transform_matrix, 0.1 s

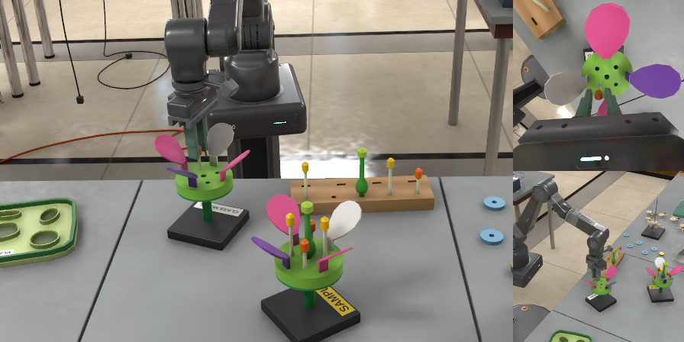R 624 -146 171, -1 0 -100, 86 -50 -1, 23. Camera 1963 -106 878, -87 5 -50, 9 99 -6
matrix: 0.502 0.865 -0.007 0.624 0.865 -0.502 0.003 -0.146 -0.001 -0.007 -1.000 0.171; gripper: 0.023

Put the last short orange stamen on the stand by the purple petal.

matrix: 0.502 0.865 -0.007 0.624 0.865 -0.502 0.003 -0.146 -0.001 -0.007 -1.000 0.182
